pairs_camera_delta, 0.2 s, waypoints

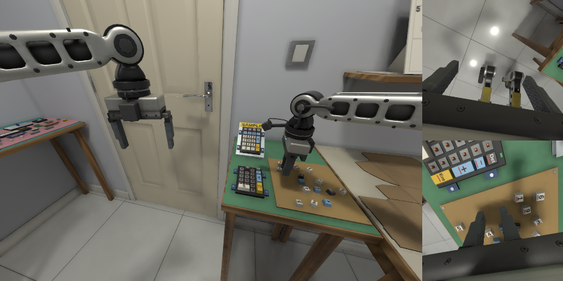R 241 91 456, 0 87 49, 32 -46 83, 26. L -165 7 365, 0 88 48, 100 0 0, 110. Base. Camera 355, 0 -88 -48

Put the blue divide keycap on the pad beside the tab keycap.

R: position x=+47 y=+13 z=-18 rotation rx=-0.5 ry=+1.8 rz=+1.0 | L: position x=+0 y=+0 z=+0 | base forward=+0 left=+0 turn_left=+0.0
